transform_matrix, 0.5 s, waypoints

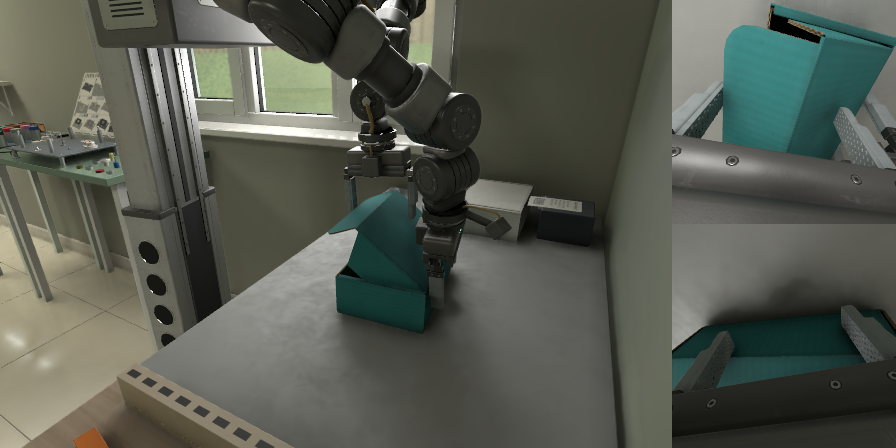R 578 -115 858, 4 21 -98, -6 -97 -22, 110. L 444 -40 944, 8 0 -100, 99 -9 8, 110. Base. Camera 625 -751 1224, -34 86 -39, 94 35 -3
right matrix: 0.997 -0.065 0.035 0.578 -0.071 -0.974 0.214 -0.115 0.021 -0.216 -0.976 0.858; gripper: 0.110
left matrix: 0.093 0.993 0.076 0.444 0.996 -0.092 -0.005 -0.040 0.002 0.076 -0.997 0.944; gripper: 0.110
base: 0.000 0.000 0.000

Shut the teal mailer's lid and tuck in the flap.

right matrix: 0.997 -0.064 0.035 0.577 -0.070 -0.974 0.214 -0.115 0.020 -0.216 -0.976 0.857
left matrix: 0.094 0.989 0.114 0.476 0.996 -0.093 -0.011 -0.043 0.000 0.115 -0.993 0.914
base: 0.000 0.000 -0.001
